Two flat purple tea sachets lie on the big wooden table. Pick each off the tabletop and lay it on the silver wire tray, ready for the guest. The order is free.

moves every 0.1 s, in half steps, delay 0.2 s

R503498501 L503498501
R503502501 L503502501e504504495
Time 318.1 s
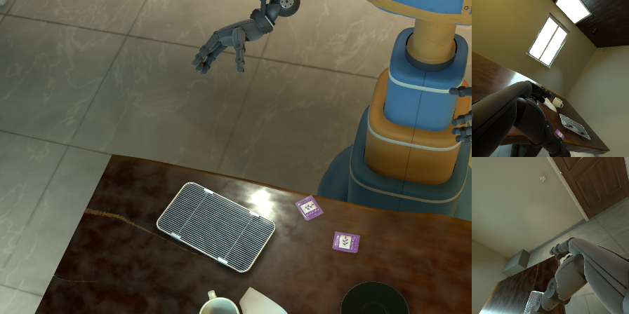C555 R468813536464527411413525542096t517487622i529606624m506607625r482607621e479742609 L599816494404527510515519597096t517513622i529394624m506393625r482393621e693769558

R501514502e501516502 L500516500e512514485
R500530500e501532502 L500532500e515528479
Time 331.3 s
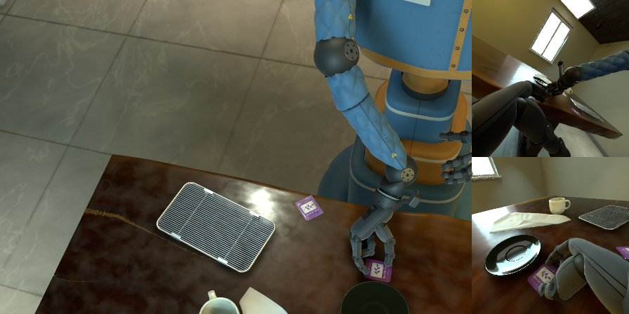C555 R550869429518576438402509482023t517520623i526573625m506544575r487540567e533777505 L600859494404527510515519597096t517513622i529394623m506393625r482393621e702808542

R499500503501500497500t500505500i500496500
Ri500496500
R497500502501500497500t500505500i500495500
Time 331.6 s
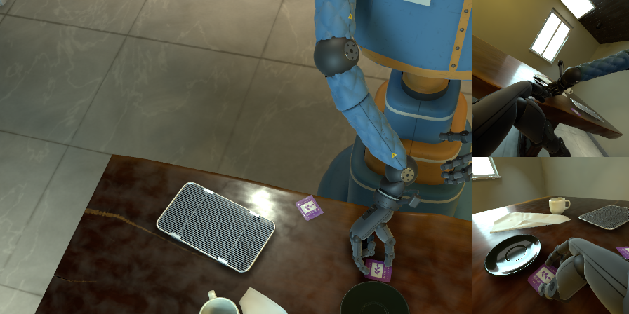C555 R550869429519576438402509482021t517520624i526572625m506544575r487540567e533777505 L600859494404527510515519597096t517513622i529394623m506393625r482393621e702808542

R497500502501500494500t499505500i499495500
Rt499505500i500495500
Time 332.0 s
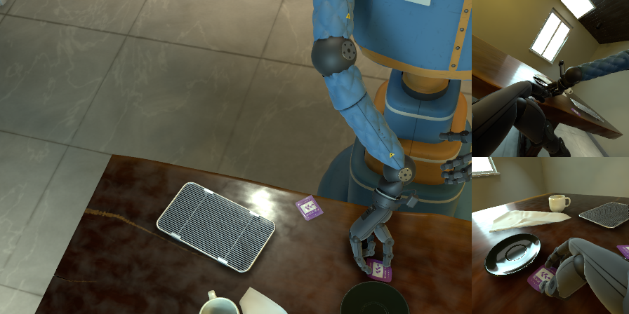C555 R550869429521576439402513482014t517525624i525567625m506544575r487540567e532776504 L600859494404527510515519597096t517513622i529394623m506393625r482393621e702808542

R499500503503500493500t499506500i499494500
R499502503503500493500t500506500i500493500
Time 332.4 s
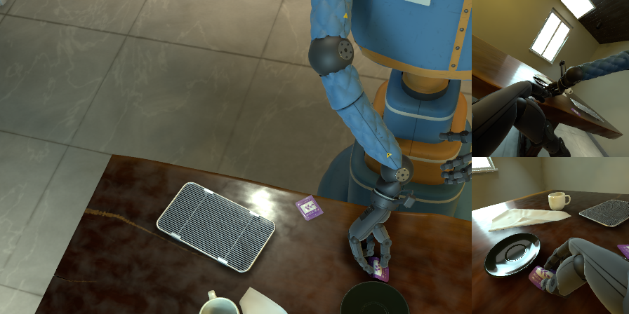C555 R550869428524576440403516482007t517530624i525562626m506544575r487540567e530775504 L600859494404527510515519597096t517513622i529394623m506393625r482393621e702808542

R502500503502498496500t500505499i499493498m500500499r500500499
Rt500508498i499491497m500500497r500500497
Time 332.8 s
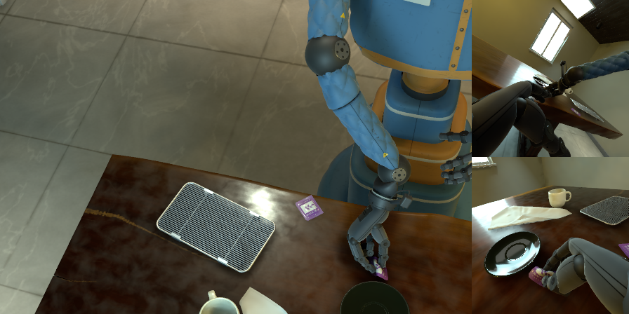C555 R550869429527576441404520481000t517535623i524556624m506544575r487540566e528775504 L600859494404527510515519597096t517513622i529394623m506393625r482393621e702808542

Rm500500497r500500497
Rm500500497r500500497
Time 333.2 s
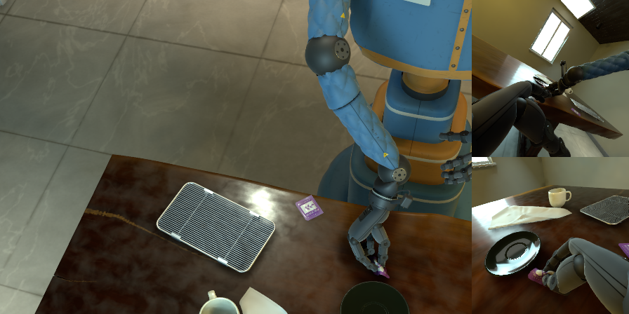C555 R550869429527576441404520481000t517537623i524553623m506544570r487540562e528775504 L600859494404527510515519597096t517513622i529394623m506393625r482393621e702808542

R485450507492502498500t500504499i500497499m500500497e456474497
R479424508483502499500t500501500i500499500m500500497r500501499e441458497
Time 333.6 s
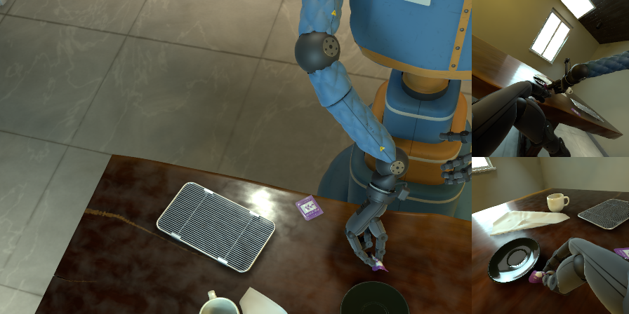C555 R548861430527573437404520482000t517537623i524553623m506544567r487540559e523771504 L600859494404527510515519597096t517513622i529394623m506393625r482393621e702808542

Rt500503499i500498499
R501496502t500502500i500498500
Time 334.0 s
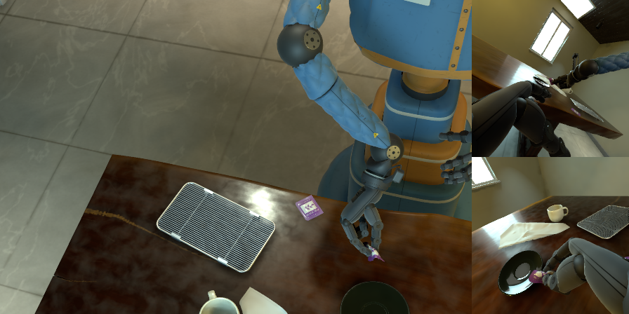C555 R546852430527568432404519481000t517537623i524554624m506544567r487542560e514766504 L600859494404527510515519597096t517513622i529394623m506393625r482393621e702808542

Rt501503499m500500501
R493498504499502498500m500500501r500500501
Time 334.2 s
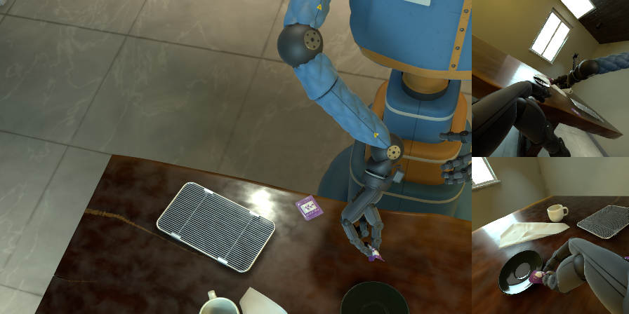C555 R546852430527568432404519481000t517537623i524553624m506544568r487542560e514766504 L600859494404527510515519597096t517513622i529394623m506393625r482393621e702808542

R470494512500508500500t500502500m500500502
R443490522500516500500t500501500i500499500r500499502
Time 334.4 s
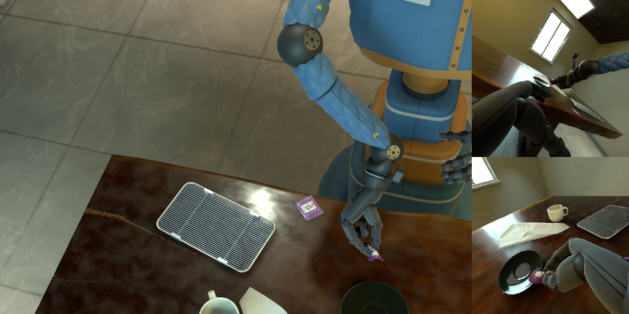C555 R546852430527568432404519481000t517537623i524553624m506544568r487541560e514766504 L600859494404527510515519597096t517513622i529394623m506393625r482393621e702808542

R424488529500522500500m500500502r500499502
R414490533502524499500m500500502r500499502
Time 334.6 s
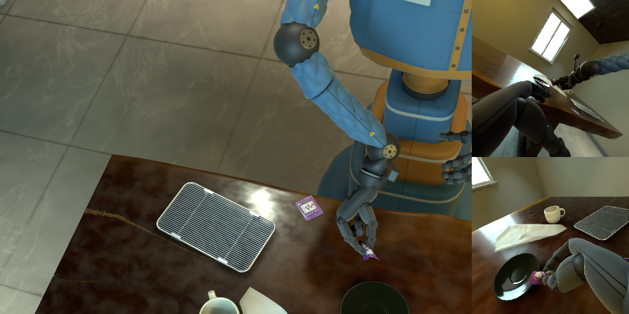C555 R541852432524568431403519485000t517537623i524553624m506544569r487541561e512765504 L600859494404527510515519597096t517513622i529394623m506393625r482393621e702808542

R410490531502526499500m500500502r500500502
R409492532501526502500m500500502
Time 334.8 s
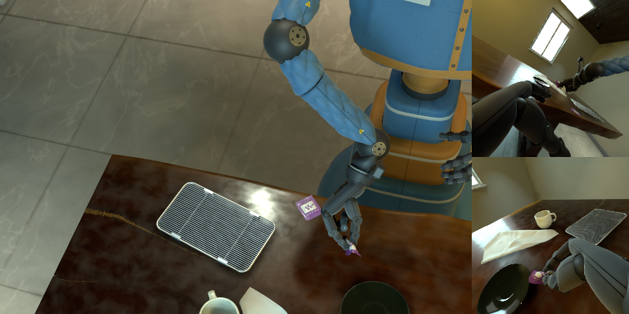C555 R532851435518568429402519494000t516537624i524553625m506544570r487541563e507764506 L600859494404527510515519597096t517513622i529394623m506393625r482393621e702808542

R410496533503526501500r500500502
R410498533502526499500m500500501
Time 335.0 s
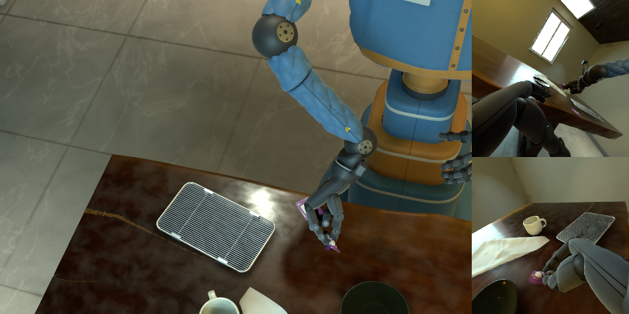C555 R522850438511568428402519504000t516537624i524553625m506544571r487540564e502763508 L599859494404527510515519597096t517513622i529394623m506393625r482393621e702808542

R410500531500526500500m500500501
R410504531501526502500
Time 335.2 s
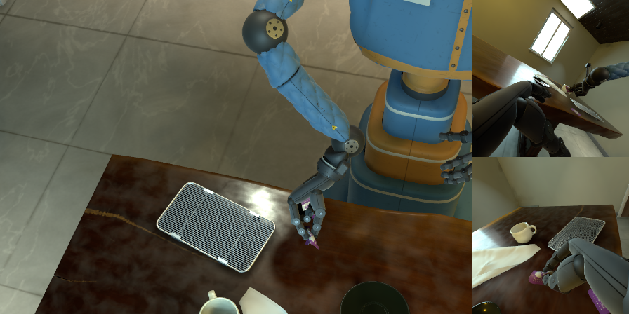C555 R511850442504569428403519514000t516537624i524553625m506544572r487540565e497762511 L599859494404527510515519597096t517513622i529394623m506393625r482393621e702808542

R412508532503526501500
R412512532502526499500
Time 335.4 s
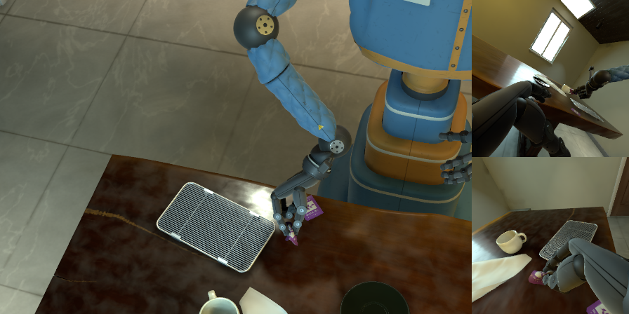C555 R501850445496569428405519523000t516537624i524554625m506544573r487540565e493761514 L599859494404527510515519597096t517513622i529394623m506393625r482393621e702808542

R412520529502526499500
R420528527503524501500m500500501
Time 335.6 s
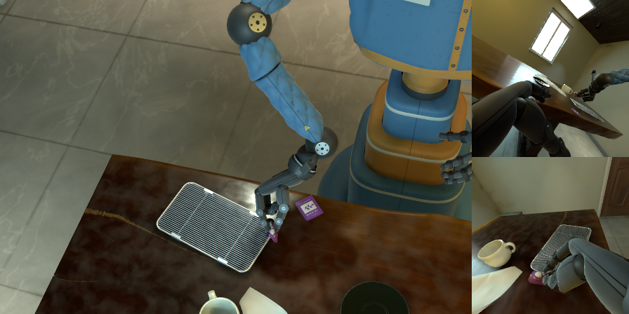C555 R491852448489570429407519533000t516537624i524554625m506544573r487540565e489762516 L599859494404527510515519597096t517513622i529394623m506393625r482393621e702808542

R437532521501518502500
R456532516500514500500
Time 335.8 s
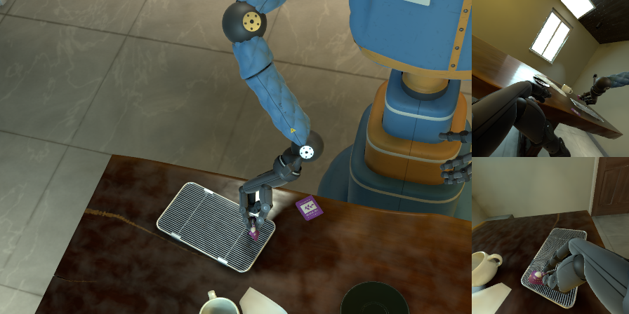C555 R481855451483570431411519542000t516537624i524554625m506544573r487540565e487763519 L599859494404527510515519597096t517513622i529394623m506393625r482393621e702808542

R473524513
R485516507i500499500
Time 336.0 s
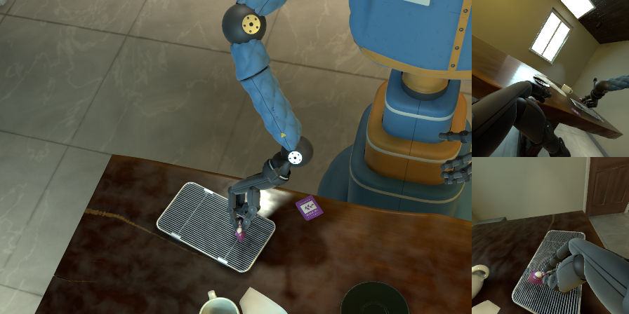C555 R474859454478571433414519547000t516537624i524554625m506544574r487540565e486766520 L599859494404527510515519597096t517513622i529394623m506393625r482393621e702808542

R493508504t500498500i500502500r500500501
Rt501495500i501507500
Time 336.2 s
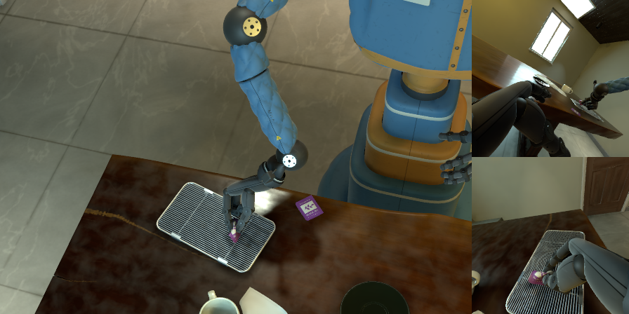C555 R471861454477571433415519549000t516537624i524554625m506544574r487540565e487768521 L599859494404527510515519597096t517513622i529394623m506393625r482393621e702808542

Rt501493500i501509500m500500501r500500501
Rt500494500i501508500
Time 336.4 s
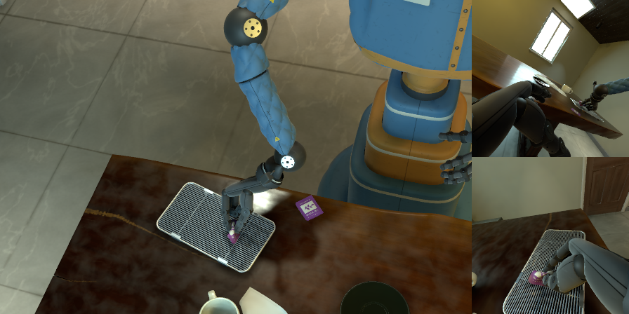C555 R471862455477571433415519549000t516536624i524554625m506544574r487540566e487769521 L599859494404527510515519597096t517513622i529394623m506393625r482393621e702808542

hold
hold
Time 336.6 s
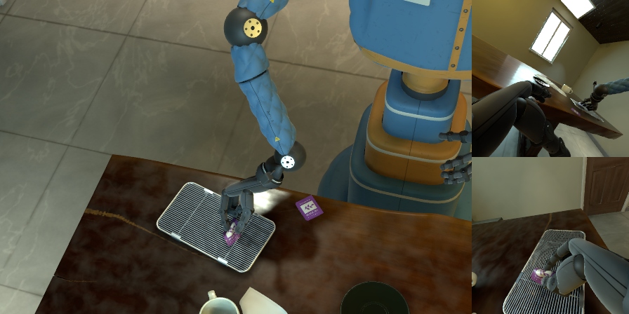C555 R471862455477571433415519549004t517532624i525561625m506544575r487540566e487769521 L599859494404527510515519597096t517513622i529394623m506393625r482393621e702808542

hold
hold
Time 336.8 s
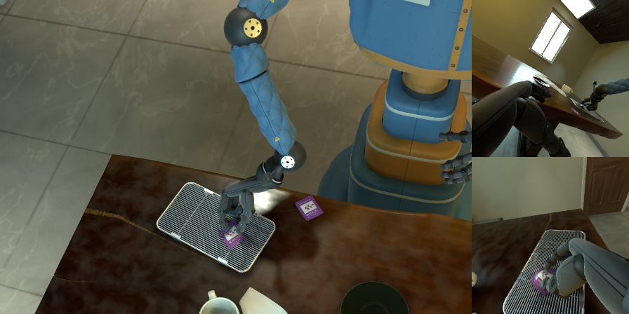C555 R471862455477571433415519549008t517530624i525563625m506544575r487540566e487769521 L599859494404527510515519597096t517513622i529394623m506393625r482393621e702808542

hold
hold
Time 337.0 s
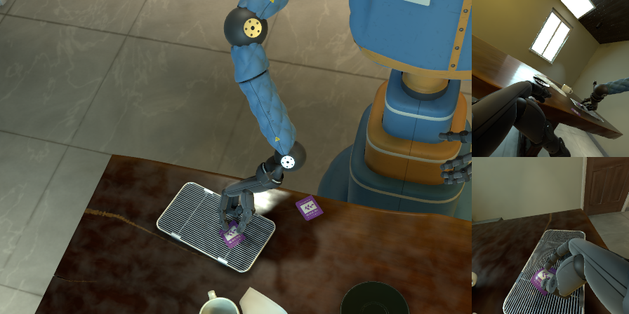C555 R471862455477571433415519549008t517529624i525563625m506544575r487540566e487769521 L599859494404527510515519597096t517513622i529394623m506393625r482393621e702808542

hold
R503496501
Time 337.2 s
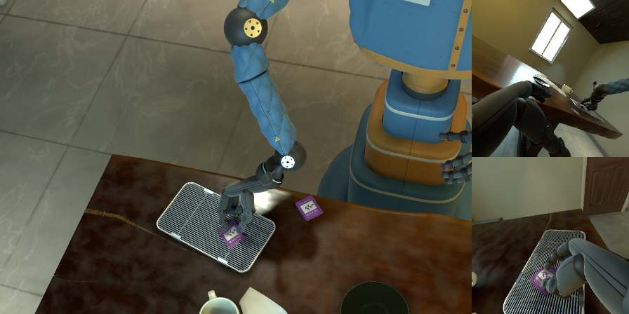C555 R471862455477571433415519549008t517529624i525563625m506544575r487540566e487769521 L599859494404527510515519597096t517513622i529394623m506393625r482393621e702808542

R504496502
hold
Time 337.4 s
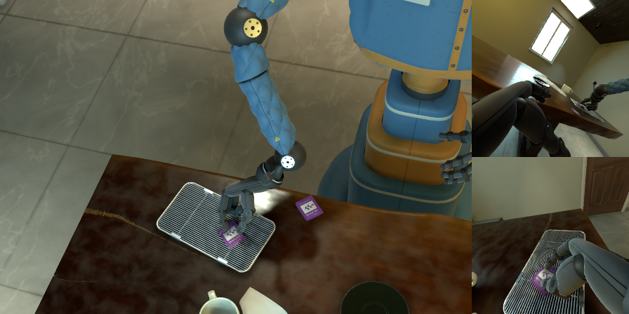C555 R471862455477571433415519549008t517529624i525563625m506544575r487540566e487769521 L599859494404527510515519597096t517513622i529394623m506393625r482393621e702808542

hold
R501494502t500499500i500501500
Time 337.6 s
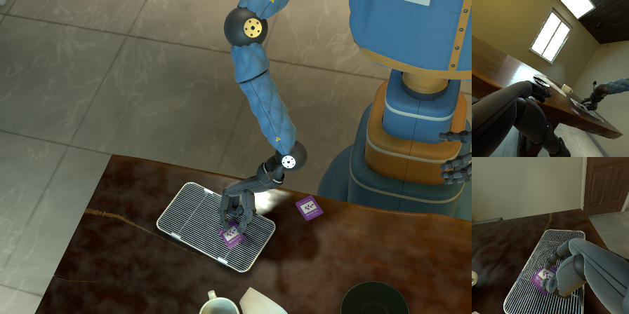C555 R471862455477571433415519549008t517529624i525563625m506544575r487540566e487769521 L599859494404527510515519597096t517513622i529394623m506393625r482393621e702808542

R509478506t500493500i501506500
R521462515503500501500t500490500i501509500
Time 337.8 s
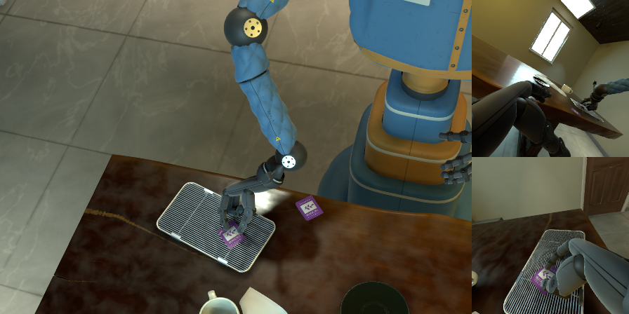C555 R471862455477571433415519549008t517529624i525563625m506544575r487540566e487769521 L599859494404527510515519597096t517513622i529394623m506393625r482393621e702808542

R543456527504500502500i501508500e488466496
R565458539506500501500e495468492
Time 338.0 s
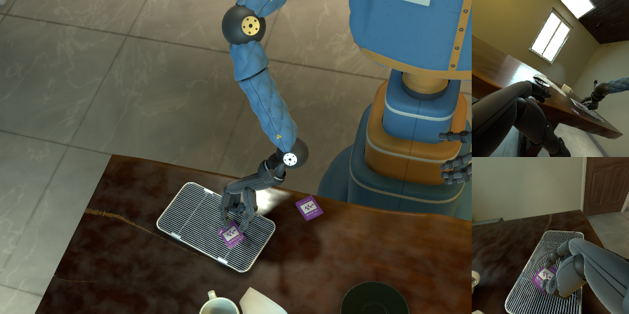C555 R473859455477571433415519549013t517526624i525567625m506544575r487540566e486767522 L599859494404527510515519597096t517513622i529394623m506393625r482393621e702808542

R577470546506500501500
R581482550506500501500
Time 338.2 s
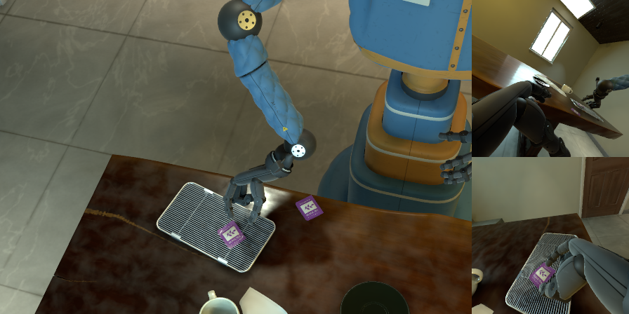C555 R478855459477572434415517549021t517520624i526572625m506544575r487540566e484763521 L599859494404527510515519597096t517513622i529394623m506393625r482393621e702808542

R584496551506498501500
R584502551507498503500
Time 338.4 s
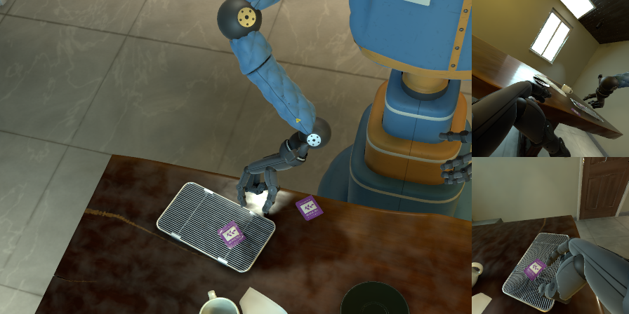C555 R487852464476573436415516549023t517520623i526573625m506544575r487540566e484761521 L599859494404527510515519597096t517513622i529394623m506393625r482393621e702808542

R584508551507500503500
R583510549506500501500
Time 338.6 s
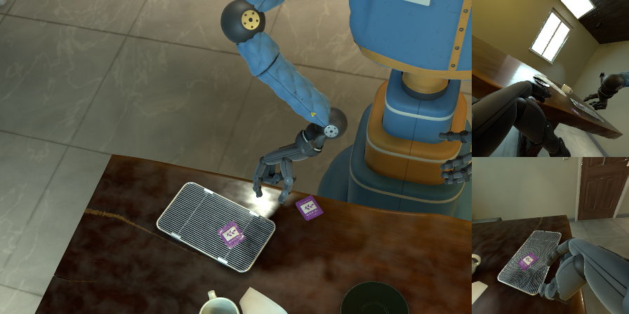C555 R496852470477574437414514549023t517519623i526573625m506544575r487540566e486762519 L599859494404527510515519597096t517513622i529394623m506393625r482393621e702808542

R583514549506500501500
R580516549506500501500
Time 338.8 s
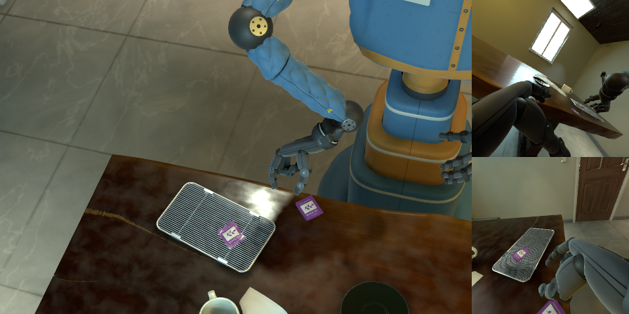C555 R506853475476576439414512549023t517519623i526573625m506544575r487540566e490765517 L599859494404527510515519597096t517513622i529394623m506393625r482393621e702808542

R569514542506500501500
R551512532
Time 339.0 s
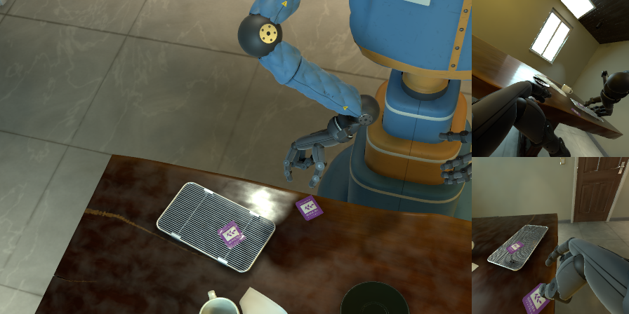C555 R515855481475577441414511550023t517519623i526573625m506544575r487540566e494768515 L599859494404527510515519597096t517513622i529394623m506393625r482393621e702808542

R527506516
hold
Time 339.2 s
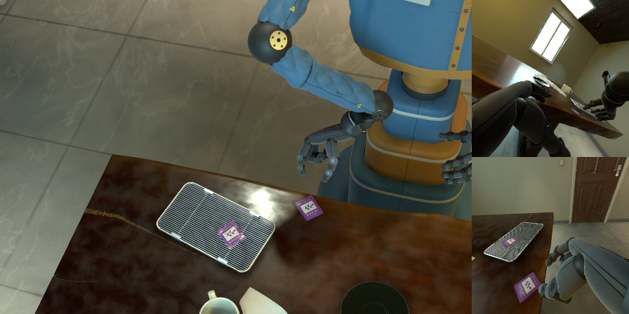C555 R522856485475578442414509550023t517519623i526573625m506544575r487540566e499772514 L600859494404527510515519597096t517513622i529394623m506393625r482393621e702808542

R499498503
hold
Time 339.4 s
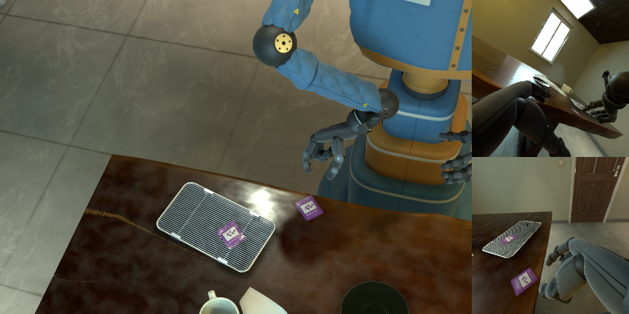C555 R524857486475578442414509550023t517519623i526573625m506544575r487540566e502774513 L600859494404527510515519597096t517513622i529394623m506393625r482393621e702808542

hold
hold
R498498501
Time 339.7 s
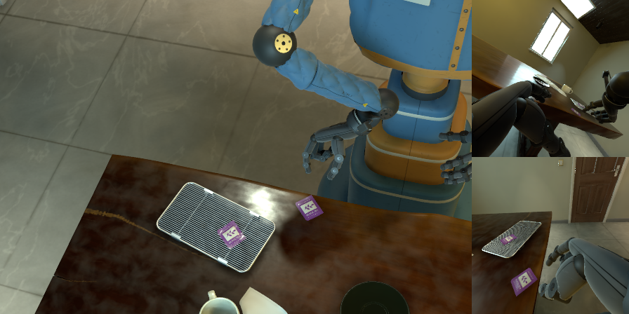C555 R524857486475578442414509550023t517519623i526573625m506544575r487540566e501774514 L600859494404527510515519597096t517513622i529394623m506393625r482393621e702808542

hold
R498498501
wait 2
R492508484502500499500
R483520466506502498500
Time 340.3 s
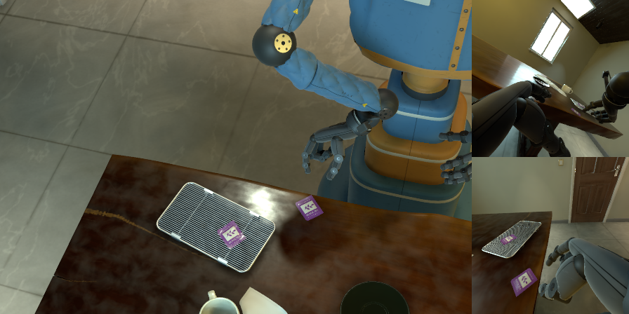C555 R524857486475578442414509550023t517519623i526573625m506544575r487540566e501774514 L599859494404527510515519597096t517513622i529394623m506393625r482393621e702808542

R476528451508504497500
R475534445507504496500
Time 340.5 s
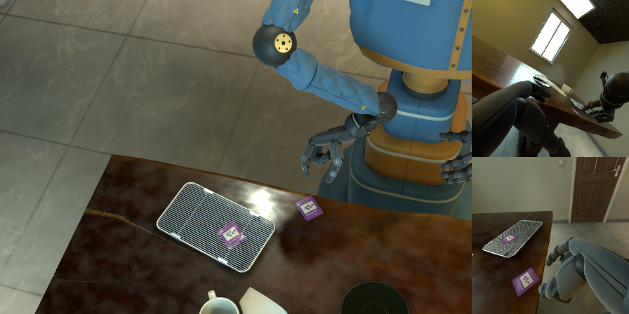C555 R522859483475579443414509550023t517519623i526573625m506544575r487540566e501774514 L600859494404527510515519597096t517513622i529394623m506393625r482393621e702808542

R480532453507502496500
R485526469505502497500
